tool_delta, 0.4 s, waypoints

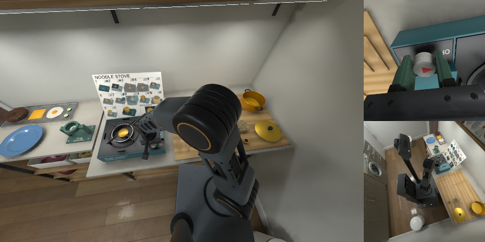R -152 605 270, 0 100 0, -99 0 -15, 35. Base. Camera 715, 0 82 57, 100 0 0

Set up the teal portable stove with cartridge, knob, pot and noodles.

R500500502500500500466
